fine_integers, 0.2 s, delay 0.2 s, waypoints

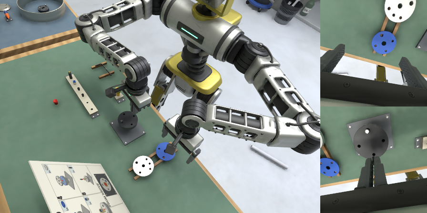R 385 13 118, 0 0 -100, -18 -98 0, 4. L 386 220 123, 0 0 -100, -10 -100 0, 110. Base. Camera 699 308 756, -50 -31 -81, -67 73 14
38471,1284,11792,31278,-2872,67,446,38648,21989,12285,31338,-1524,16,11000,0,0,0

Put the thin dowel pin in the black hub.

38488,1266,10691,31279,-2875,44,46,38640,21991,12284,31369,-1414,61,11000,-63,2,1
